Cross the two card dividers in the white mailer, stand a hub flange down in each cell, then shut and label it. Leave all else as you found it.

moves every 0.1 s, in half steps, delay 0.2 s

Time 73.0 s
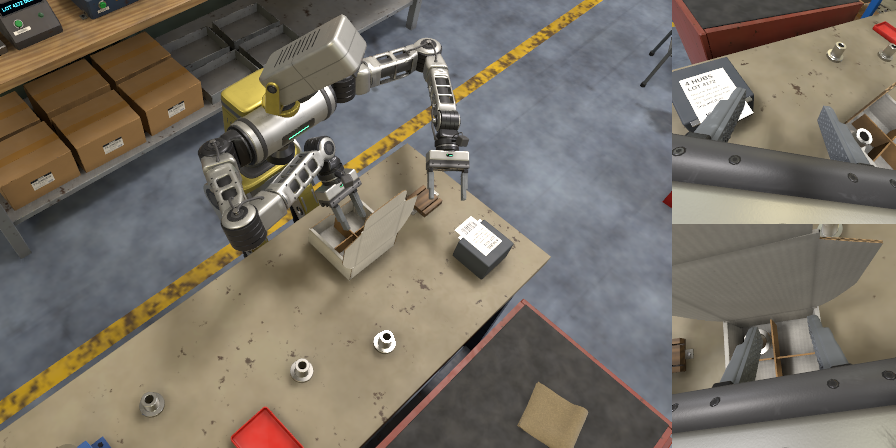C555 R539805468548576456432501427050e470767434 L606810495501546411400500499078e598787616

R460454411500496500500
R466466405500494500503
R480482406
R491496415500496500500
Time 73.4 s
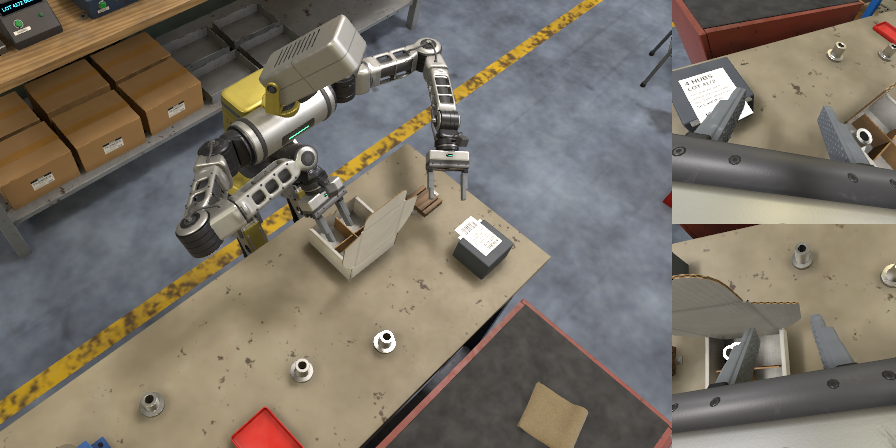C555 R530794449549576458435500424059e447771432 L606810495501546411400500499078e598787616

R499504436500496500500
R503508453498496499503
R510514457e487508502
R517522449500498500500
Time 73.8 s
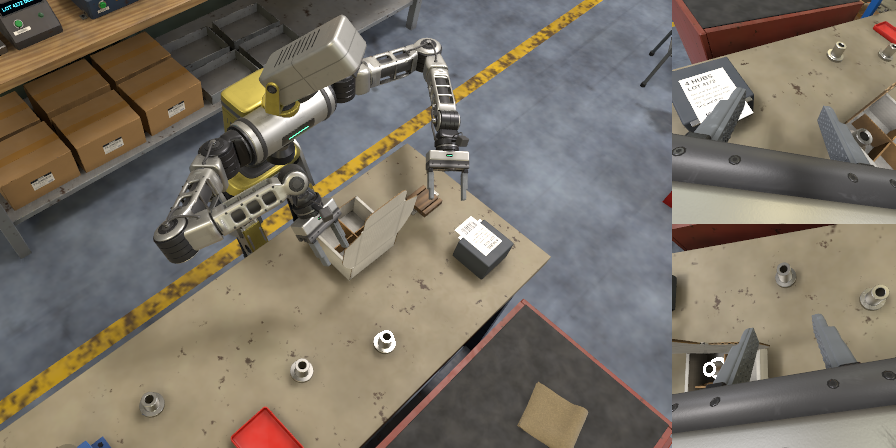C555 R529795435550576460437500422062e438776432 L606810495502546411400500498078e598787616

R530538439500494500500
R543556433500492500500
R554566437498490499500
R563570447498490499500
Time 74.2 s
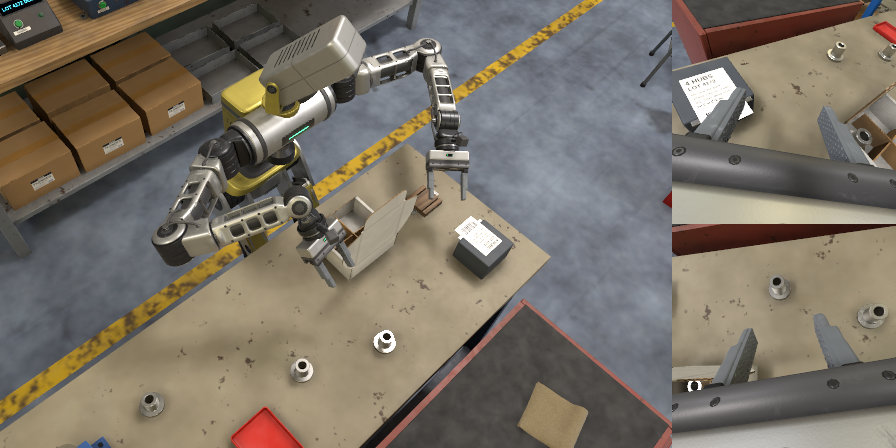C555 R535802422552577462440501420062e439780431 L606810495502546411400500498078e598787616

R570576458498490499500
R573578467500488500500
R570574477500488500500e554524495
R564566483498490499500e552518499
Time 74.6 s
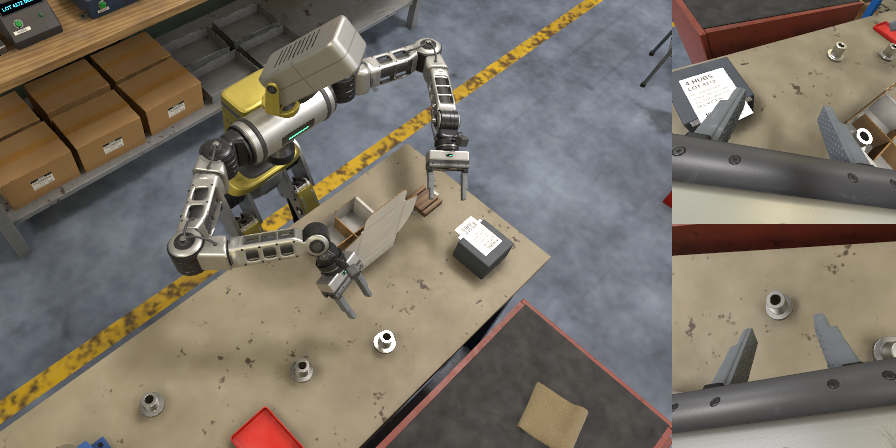C555 R549818412554577466447500415062e448786429 L606810495502546411400500498078e598787616

R551552489498492499500
R536536494
R518516497501498498500
R506506501
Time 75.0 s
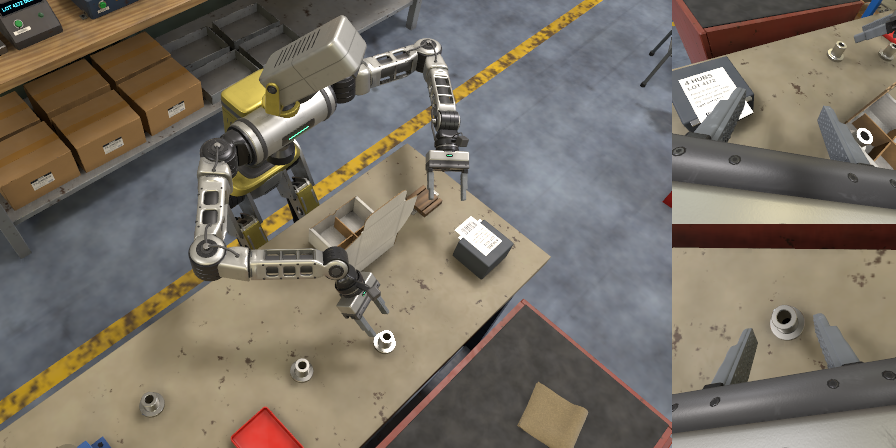C555 R559829409556576468451500413062e456789429 L606810495502546411400500498078e598787616

hold
hold
hold
hold
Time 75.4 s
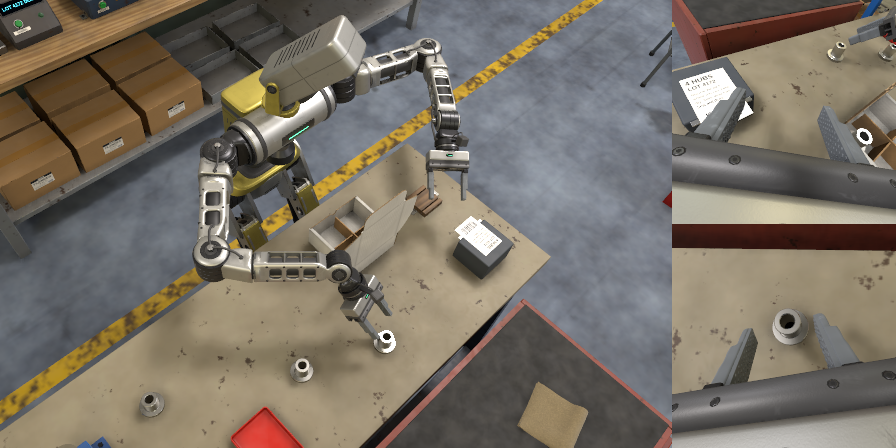C555 R561830409557576469452500412062e458790429 L606810495502546411400500498078e598787615

R505520496
R512540491
R516554489
R517550487
R516540489
